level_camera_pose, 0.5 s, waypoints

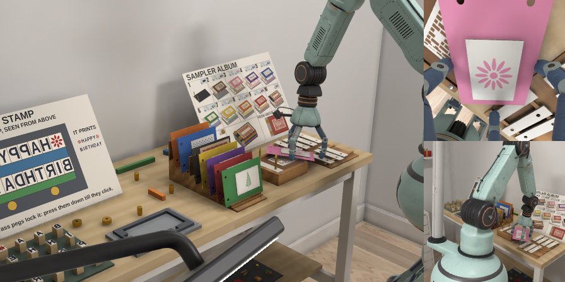R 288 780 1826, -6 99 -15, 56 16 81, 113, tips 0 -68 147, 56 34 147, -52 30 148. Base. Camera 821, 0 38 93, 100 -1 0
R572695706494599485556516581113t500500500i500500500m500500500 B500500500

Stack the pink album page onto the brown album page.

R572687706494599486553515584099t500505501i496493501
